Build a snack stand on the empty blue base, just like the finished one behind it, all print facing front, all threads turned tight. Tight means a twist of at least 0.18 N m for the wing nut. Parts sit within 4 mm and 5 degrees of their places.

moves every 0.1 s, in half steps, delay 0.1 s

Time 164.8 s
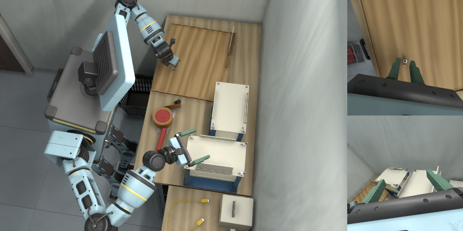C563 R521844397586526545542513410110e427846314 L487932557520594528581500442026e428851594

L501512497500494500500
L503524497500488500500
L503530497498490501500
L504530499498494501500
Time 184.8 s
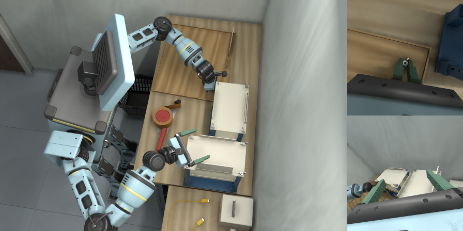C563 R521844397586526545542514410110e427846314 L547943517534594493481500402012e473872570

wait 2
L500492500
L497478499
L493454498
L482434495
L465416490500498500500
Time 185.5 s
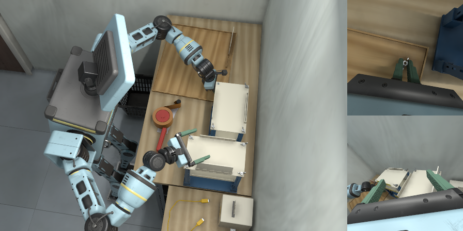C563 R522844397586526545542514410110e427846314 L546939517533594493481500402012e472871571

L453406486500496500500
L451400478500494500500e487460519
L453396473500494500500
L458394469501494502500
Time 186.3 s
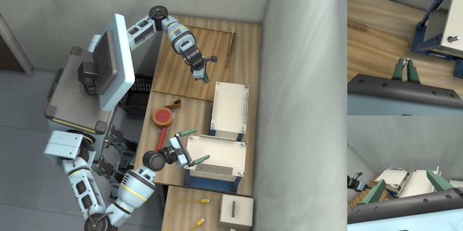C563 R521844397586526545542513410110e427846314 L531896506534594496488500401012e473857573

L523406448500494500500e549456444
L531430452502494499500e545460443
L531456460500494500500e536480450
L522488476e522496470
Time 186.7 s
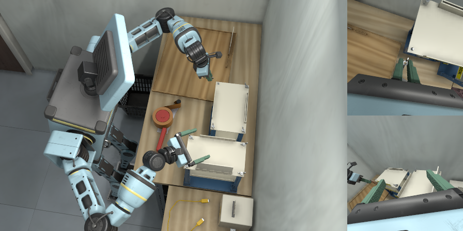C563 R521843397586526544542513410110e427846314 L535876495534594497492500400012e483848562

L512506492
L504510499
hold
hold
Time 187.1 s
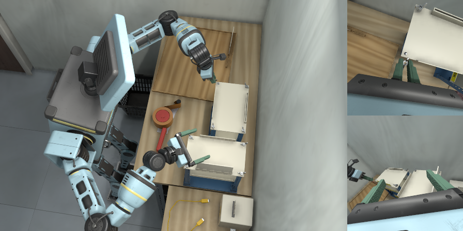C563 R521844397586526545542513410110e427846314 L538875492534594497494500400012e485848558

hold
hold
hold
L511502501
L519504500
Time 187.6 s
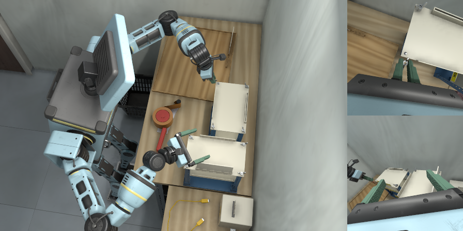C563 R521844397586526545542513410110e427846314 L538875492534594497493500400012e485848558

L525508498
L525508498
L518510498
L510512499
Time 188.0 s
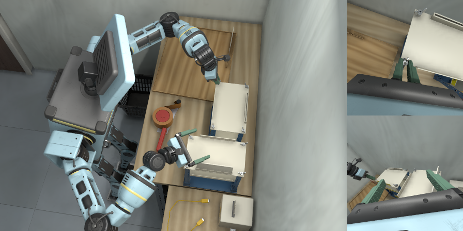C563 R521844397586526544542514410110e427846314 L543877492534594497493500400012e487849556

L504514499
L502514499
L500514500
L500512500
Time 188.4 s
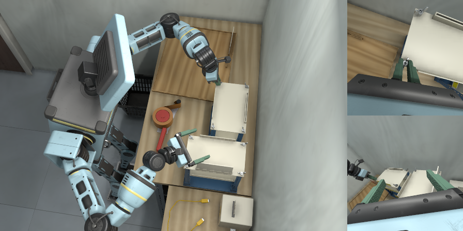C563 R521844397586526545542513410110e427846314 L544880492534594497493500400012e487850556

hold
hold
L500506500
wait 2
L500504500502522499500
L500504500502550499500
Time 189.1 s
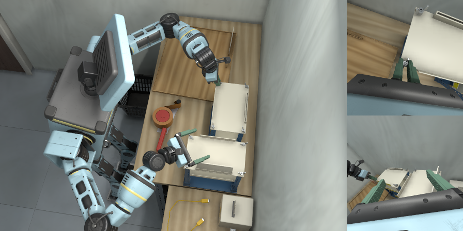C563 R521844397586526545542514410110e427846314 L544880492534594497493500400012e487851556

L501504502500574500500
L501504502502590499500
L500504500502596499500
L500502500502598499500
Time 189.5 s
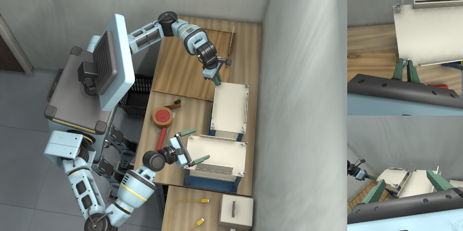C563 R521844397586526545542514410110e427846314 L544880492529594481446500416012e484852560

L500502500502580499500
L500502500502542499500
L500502500502512499518
hold
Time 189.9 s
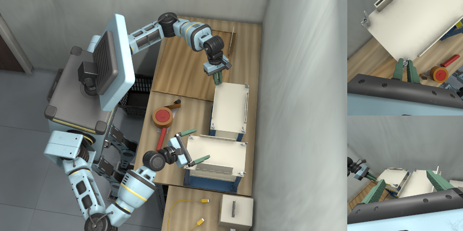C563 R521844397586526545542514410110e427846314 L544880491515594469411500455012e484854560

hold
hold
hold
hold
L500484500
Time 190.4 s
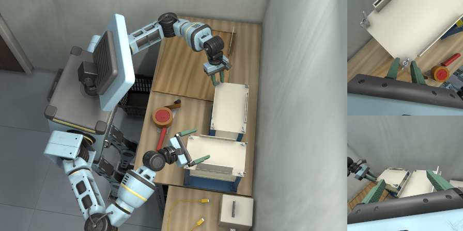C563 R521844397586526545542513410110e427846314 L544881492515594469410500456030e484854560

L500466500
L500456500
L500458500
L500472500e501482497
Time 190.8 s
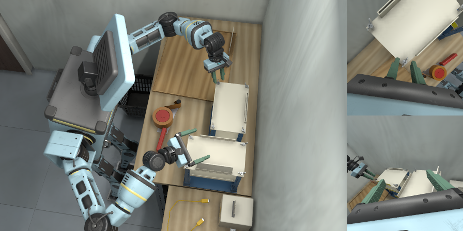C563 R521844397586526545542513410110e427846314 L544873492515594470410500456030e485852559

hold
L501500502
hold
hold
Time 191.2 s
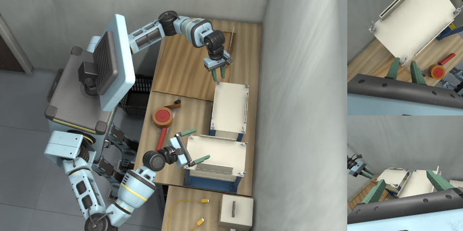C563 R521844397586526545542513410110e427846314 L544871492515594469410500456030e485849558

B502504500
B505510500
B508516500
B511522500
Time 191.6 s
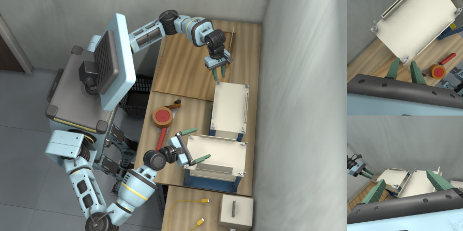C563 R523844399586525545542514410110e428846315 L545871493515594470410500456030e486849560

B514527500
B515531500
B516533500
B517534500
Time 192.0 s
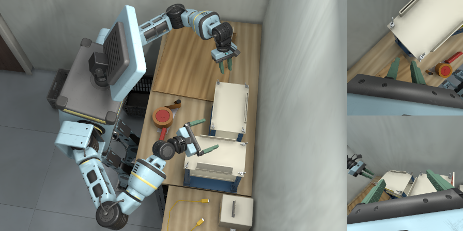C563 R532844410586526545542514410110e436846325 L554871504515594470410500456030e494849570

B517534500
B516532500
B515529500
B512524500
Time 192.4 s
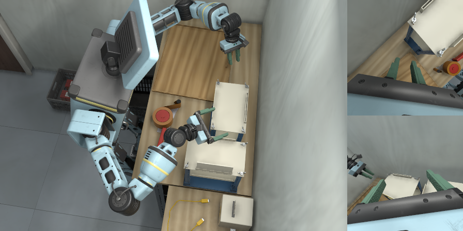C563 R542844423586526545542513410110e446846338 L564871517515594469410500456030e504849582

B509519500
B506513500
B503506500
hold
